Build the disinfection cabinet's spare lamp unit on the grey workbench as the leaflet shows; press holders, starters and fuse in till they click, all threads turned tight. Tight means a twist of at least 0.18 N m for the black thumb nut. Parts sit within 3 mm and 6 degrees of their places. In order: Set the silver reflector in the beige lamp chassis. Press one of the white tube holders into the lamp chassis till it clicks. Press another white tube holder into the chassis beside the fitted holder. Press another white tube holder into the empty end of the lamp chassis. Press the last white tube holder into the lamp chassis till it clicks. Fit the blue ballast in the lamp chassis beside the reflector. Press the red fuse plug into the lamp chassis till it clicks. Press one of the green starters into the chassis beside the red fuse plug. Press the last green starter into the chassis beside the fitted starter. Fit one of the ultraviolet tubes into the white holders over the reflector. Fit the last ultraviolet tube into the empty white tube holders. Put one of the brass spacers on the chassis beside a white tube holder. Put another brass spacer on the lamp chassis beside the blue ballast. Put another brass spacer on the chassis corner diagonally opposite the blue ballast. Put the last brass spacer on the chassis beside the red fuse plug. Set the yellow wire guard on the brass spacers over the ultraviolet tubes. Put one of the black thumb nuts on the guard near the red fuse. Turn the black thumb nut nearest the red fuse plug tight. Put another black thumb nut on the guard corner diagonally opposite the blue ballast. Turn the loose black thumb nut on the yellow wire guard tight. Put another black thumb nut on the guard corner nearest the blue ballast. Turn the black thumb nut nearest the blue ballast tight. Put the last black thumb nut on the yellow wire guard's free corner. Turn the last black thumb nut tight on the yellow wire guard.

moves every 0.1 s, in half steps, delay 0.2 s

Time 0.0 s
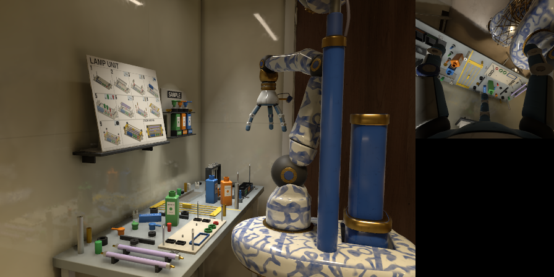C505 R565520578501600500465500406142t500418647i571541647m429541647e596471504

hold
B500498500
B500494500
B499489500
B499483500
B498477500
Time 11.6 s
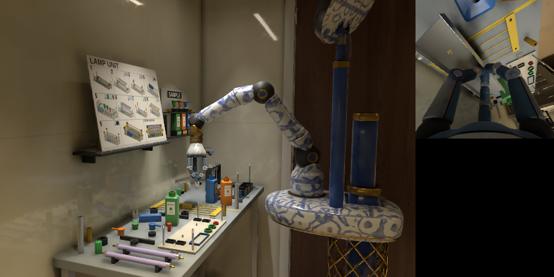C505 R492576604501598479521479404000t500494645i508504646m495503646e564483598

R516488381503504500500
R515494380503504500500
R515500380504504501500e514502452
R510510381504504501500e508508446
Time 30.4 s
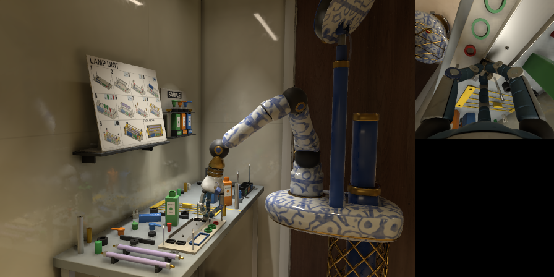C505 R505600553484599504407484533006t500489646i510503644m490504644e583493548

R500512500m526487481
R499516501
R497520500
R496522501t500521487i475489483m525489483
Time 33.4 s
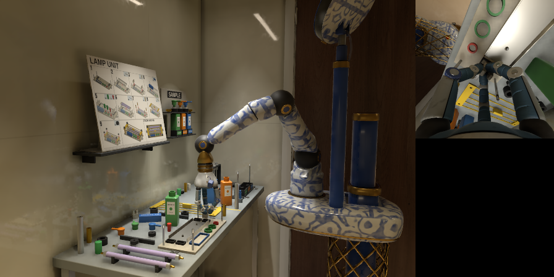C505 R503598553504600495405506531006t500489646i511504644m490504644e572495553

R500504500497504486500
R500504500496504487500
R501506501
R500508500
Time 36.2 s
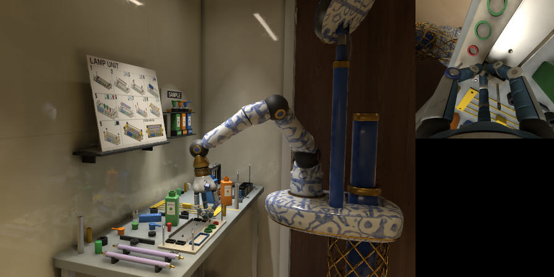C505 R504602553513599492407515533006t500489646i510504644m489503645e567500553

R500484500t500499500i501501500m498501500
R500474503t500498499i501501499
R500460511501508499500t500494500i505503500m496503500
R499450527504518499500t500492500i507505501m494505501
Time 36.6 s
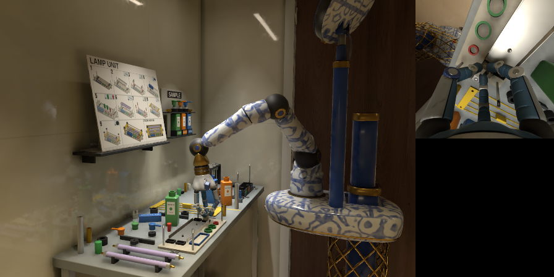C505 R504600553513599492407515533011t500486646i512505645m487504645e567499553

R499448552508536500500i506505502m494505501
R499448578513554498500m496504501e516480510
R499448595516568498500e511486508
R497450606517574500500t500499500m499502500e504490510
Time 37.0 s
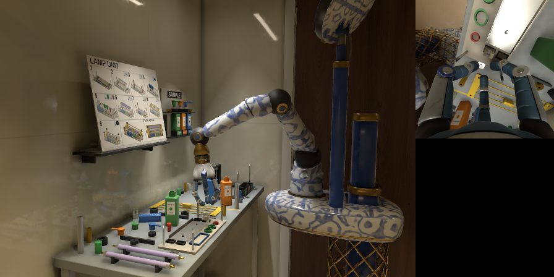C505 R504589561511599494415513551026t500479646i518510646m482509646e570494556

R494454612517576503500e497494511
R491460615516576504500m500501500e490500510
R488468615516578507500e480508509
R484474616517578508500e472514509
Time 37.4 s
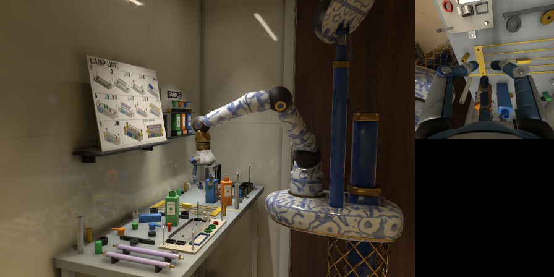C505 R503579583508600499453505588028t500478646i519510646m481511646e571492559

R481482616516574510500i501501500e463520512
R477488618513574513500e456524516
R475494619510574515500e453526522
R474502618509572517500
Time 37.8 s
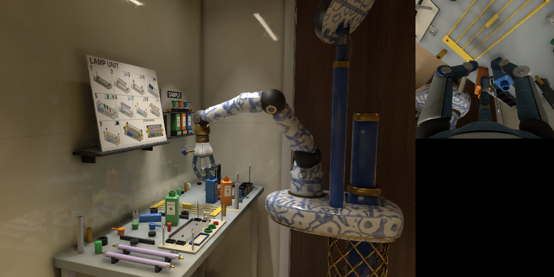C505 R499574608503600506508493599029t500478646i519511646m481511646e566494561

R475510616506568520500
R473514616503566523500
R474520615499566524500
R474528615497564525500e451530558
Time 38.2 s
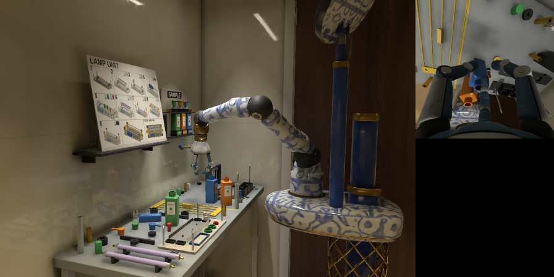C505 R494575633495599511557494582029t500478646i520511646m481511646e555499568

R474534615493560527500e455530565
R475536613489558528500e458530577
R475540610486558528500
R477542606485554527500
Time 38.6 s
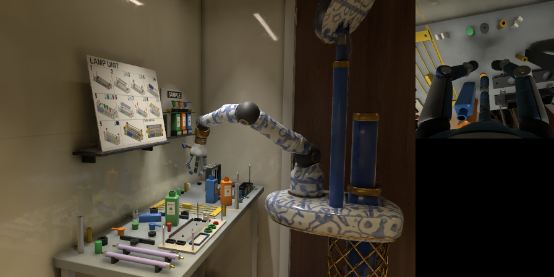C505 R488581657483598512588509547029t500478646i520511646m481511646e545505581

R478544594483546526500
R481542577485536521500
R483540548490524516500
R489538526496512507500
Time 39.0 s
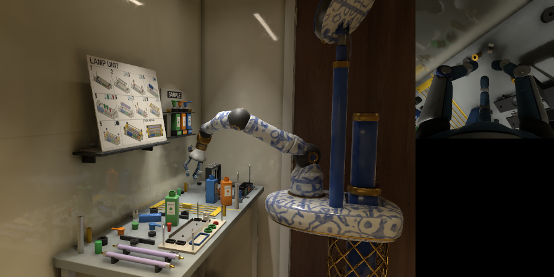C505 R483589679470595510595529510029t500478646i520511646m481511646e538512599

R494524509499504504500
R497508503
R499500499
R499500499500500500500
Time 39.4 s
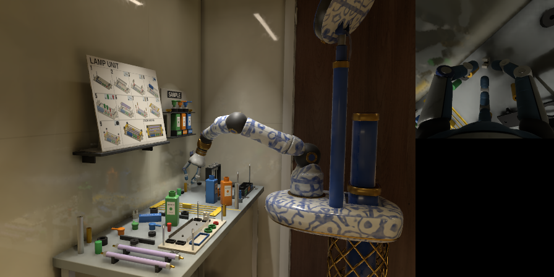C505 R481596684466594509594534501029t500478646i520511646m481511646e536516607

hold
hold
R499510499e494512497
R496522499500502500500
R494528500
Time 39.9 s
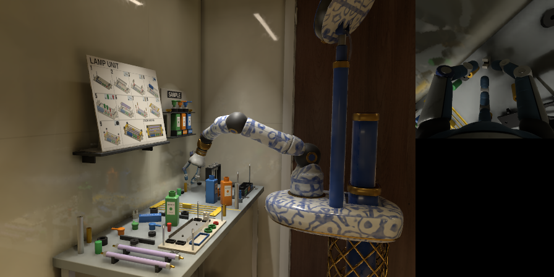C505 R481596684466594509594534501029t500478646i520511646m481511646e536516607

R496528501500502500500
R496524501
R496518501
hold
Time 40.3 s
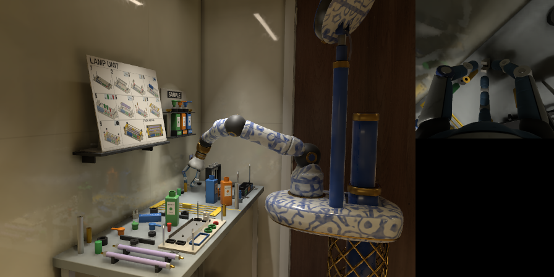C505 R480601684466594509594534500029t500478646i520511646m481511646e534519607

R500502500
hold
hold
Rt500502500i498499500m502499500
Rt500504500i496498500m504498500
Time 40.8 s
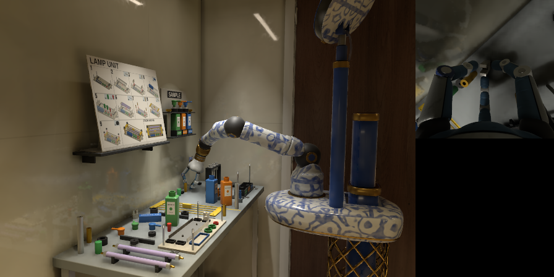C505 R480603684466594509594534500029t500478646i520511646m481511646e534521607

hold
Rt500504500i496498500m504498500
Rt500504500i496498500m504498500
Rt500504500i496498500m504498500
Rt500504500i496498500m504498500
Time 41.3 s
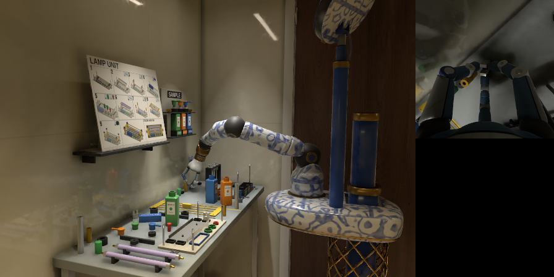C505 R480603684466594509594534500020t500482646i516509646m485509646e534521607

Rt500504500i496497500m504497500
Rt500499500i501500500m504497500
Rt500507496i490494494m508495495
Rt500515492i481489488m517490488
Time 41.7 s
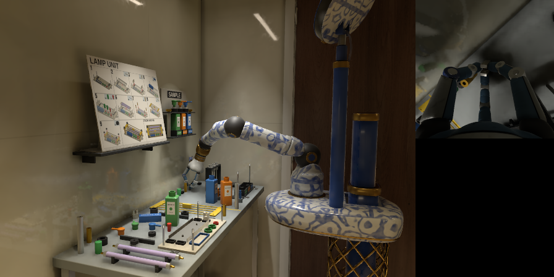C505 R480603684466594509594534500013t500485647i513508647m488507647e534521607

Rt500512494i484491491m513493491
Rt500511494i485491490m513493491
R500498500t500512494i484490490m514492491
R500494500
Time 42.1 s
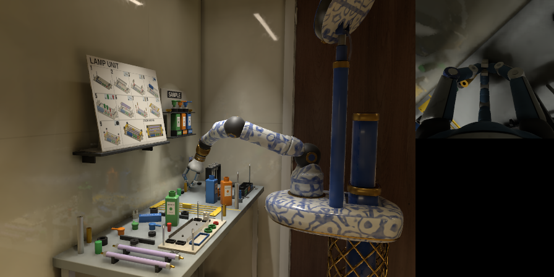C505 R480603684466594509594534500007t500488645i511507645m492505645e534521607

R501490499
R503488500
R503486500
R501486501
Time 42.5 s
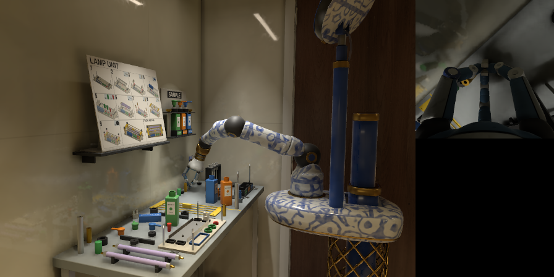C505 R480602684466594509594534500007t500488645i511507645m492504645e534520607

R500490500
hold
hold
hold
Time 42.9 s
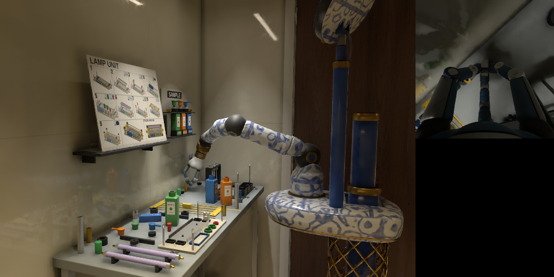C505 R480600684466594509594534500007t500488645i511507645m492504645e535519607

R507482490501494499500
R513464476504486496500
R519456452508468489500e512470456
R524460431514450483500e515470439
R526460408515436479500t500514492i481488487m517492489
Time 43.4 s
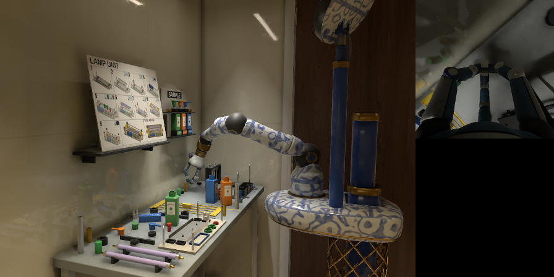C505 R481596682467594509594533504007t500488645i511507645m492505645e536516605

R529460394517426474500t500516491i479487485m519490487
R530462389515422476500t500518490i477486483m521489485
R527466387513418476500e542464426
R523468385510418476500t500517490e542470432
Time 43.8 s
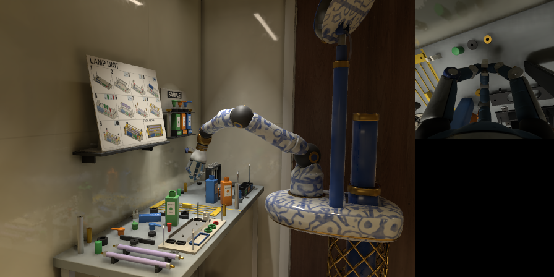C505 R487588664477597508587517547006t500488645i510506645m492505645e541508590

R519470384510418476500e543472439
R516474384505416477500e545472449
R513478381504416479500e544474456
R510480381500416480500e541478462
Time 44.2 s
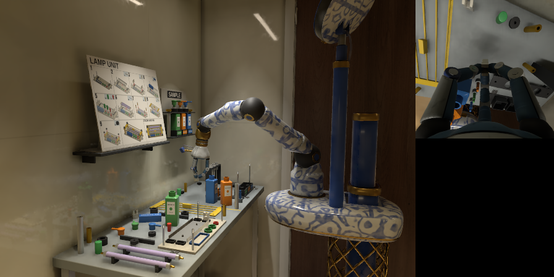C505 R492581640489599506547500588006t500489645i510507645m492505645e550500576

R508482381498416482500
R505484381497416483500
R503486383494416483500
R502490387493418484500
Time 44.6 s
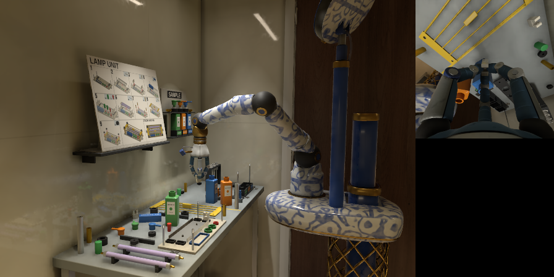C505 R495577615500600505488495599006t500489645i510507645m492505645e560495567

R499494390490418485500e510502484
R498500394489418486500
R498504397487416487500
R498508405486418489500
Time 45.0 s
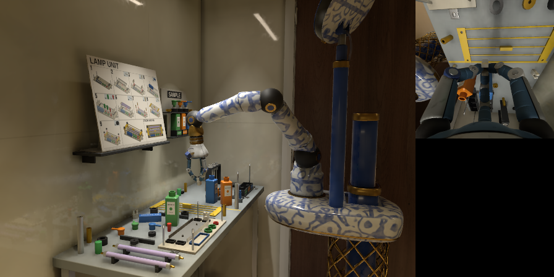C505 R495575591509599504433504575006t500489645i510507645m492505645e564493563

R497514415484418490500
R494524424482418493500e483520494
R494534435480420494500
R494544449480420494500i476485482
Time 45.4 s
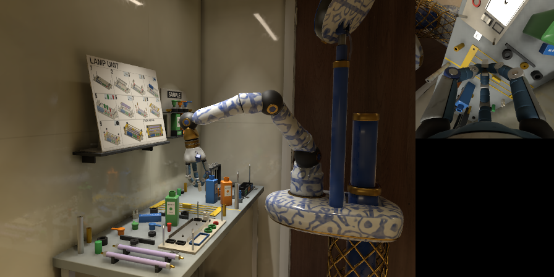C505 R495577571517599503404516522006t500489645i510507645m492505645e563495562

R493552462479420496500
R491558475480428497500
R494560486483442500500
R497556492487460502500
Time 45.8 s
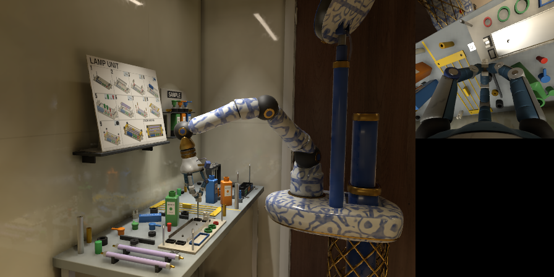C505 R493586559521598500409519462006t500489645i510507645m492505645e558500562

R499548496493480501500e489518492
R499528499499492501500t500515492i479487485m518491488e494512492
Rt500511494i483489489m513494492e499504496
R501500501
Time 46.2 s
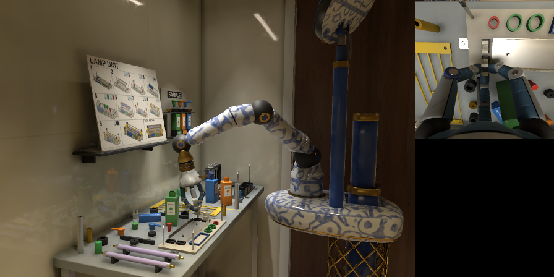C505 R493598557522598498426515435006t500489645i510507645m492505645e554505562

hold
hold
R501502501497502500500
R501504501496504499500
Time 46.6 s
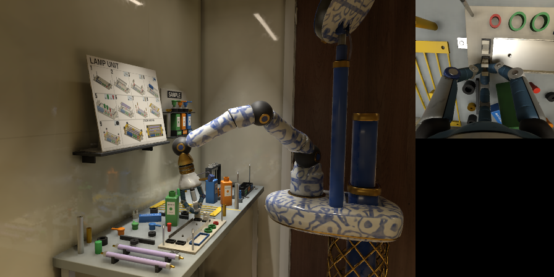C505 R493599557521598499426515434007t500489645i510507645m492505645e554505562

R501506501
R500508500
R500508500
R500510500t500512493i482488487m515493490
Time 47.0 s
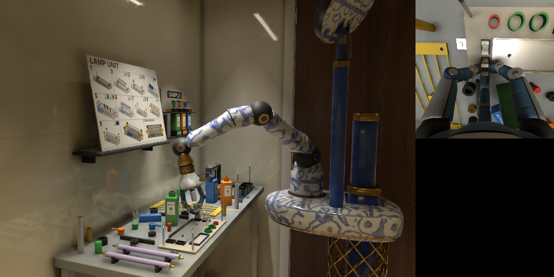C505 R493600557522598496425514435007t500489645i510507645m492505645e554505562

Rt499514492i479487485m517491489
Rt499516491i477486483m520490487
R501506501t499517490i476485482m521489486
hold
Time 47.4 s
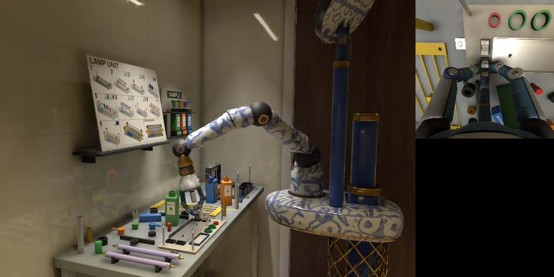C505 R493601557522598496425514435006t500489645i510507645m492505645e553506562

hold
R503510500
R503514500
R503518500
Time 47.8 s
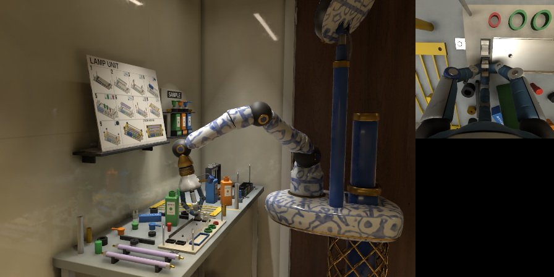C505 R493601557522598496425514435006t500489645i510507645m492505645e553506562

R503520500
R503518500
R503518500
R503518500i477486483m521488484
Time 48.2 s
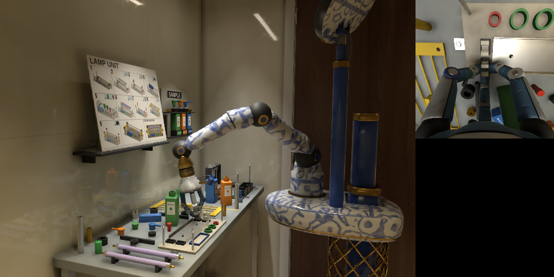C505 R493602557521598496425514435006t500489644i510507645m492505644e553506562

hold
R503518500
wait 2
R503512500
R503506500
R501500501
R501496501
hold
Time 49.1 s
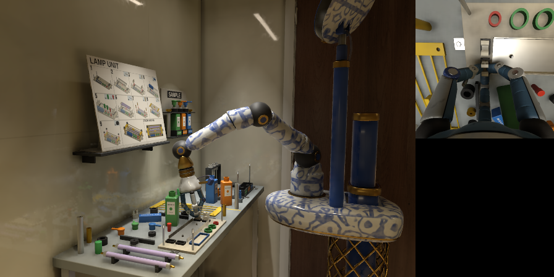C505 R493602557522598496425514435006t500489645i510507645m492505644e553506562

Rt500512494i483489489m514491490
Rt500513493i482488488m516490489
Rt500515491i479487485m519489486
Rt500512493i483489488m516491489
Rt500504498i494496497m506497497
Rt500499500i501500500m499500500
R500496500t500498500i501501500m499500500
R500494500t500498500i501501500m498501500
R500484500t500498500i502501500
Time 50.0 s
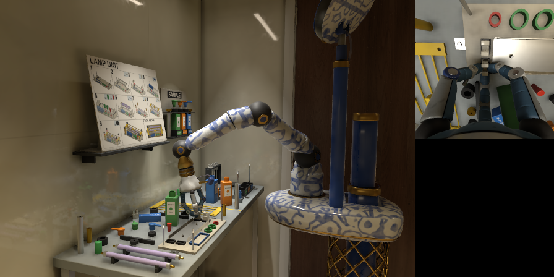C505 R493602557522598496425514435009t500487645i512508646m491506645e553506562

R501472501t500497500m498501500
R504456501t500498500i502501500
R509442506501502504500t500497501i503501500m496502501
R521428518506502511500t500497501m496502501e554444502
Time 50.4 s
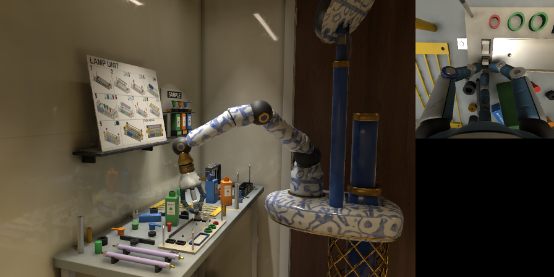C505 R493598557522598496425514435014t500484645i514509646m489507645e554504563

R537424534507502518500m496502501e576426505
R541436552507502524500i502500501m497502501
R537454565506500525500
R530466555503500517500t500499500
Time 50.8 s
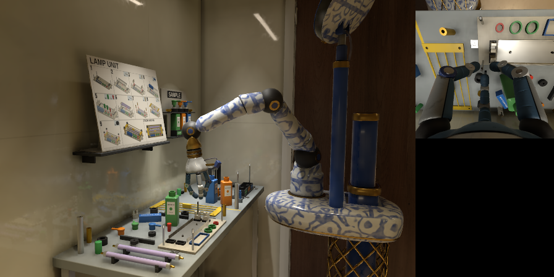C505 R498583562511599499423508437021t500481646i516510646m485509646e564493564

R521468535501500510500
R510480518m499500500
hold
hold
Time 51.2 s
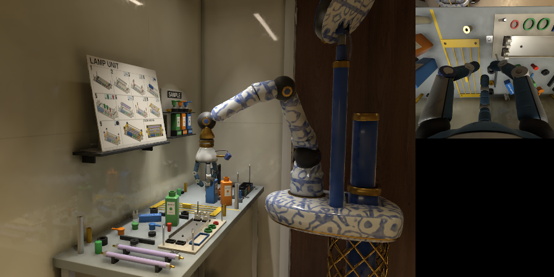C505 R503576572499600501423500437023t500480646i517510647m484510646e578481571

hold
hold
B500503500
B500508500
B500515500
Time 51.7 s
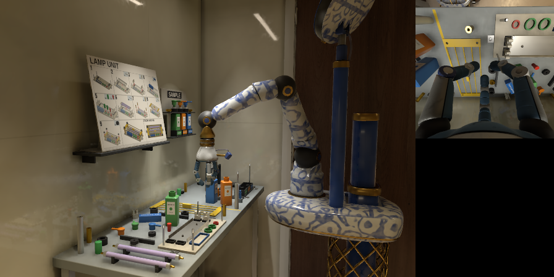C505 R503575573500600501423500437024t500480646i517510647m483510646e578480572

B500521500
B500527500
B500532500
B501537500
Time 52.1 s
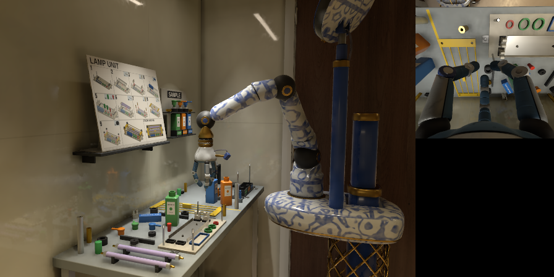C505 R501575567500600501423500437024t500480646i517510647m483510646e576480566

B501541500
B500545500
B500547501
B500549501
